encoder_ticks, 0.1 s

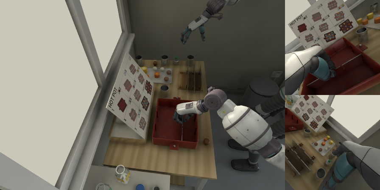R joints 95 85 -92 129 54 -47 42, 558 -346 214, 0 0 -100, 96 27 0, 119, tips 21 -14 152, 30 130 154, 6 130 155. L joints 26 39 -23 122 15 -75 39, 604 232 68, 6 0 -100, -100 -2 -6, 0, tips 21 -49 153, 30 -67 155, 6 -68 154. Torso joints 506. Base. Camera 654 819 928, 18 -64 -74, -98 -18 -9
3129,3010,998,3519,2661,1508,2527,119,21,-14,152,30,130,154,6,130,155,2341,2491,1784,3440,2221,1194,2493,0,21,-49,153,30,-67,155,6,-68,154,506,0,0,2048

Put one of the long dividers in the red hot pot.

3129,3010,998,3519,2661,1508,2527,119,21,-14,152,30,130,154,6,130,155,2342,2491,1784,3441,2221,1194,2493,1,21,-48,153,30,-69,155,6,-70,154,506,0,0,2048
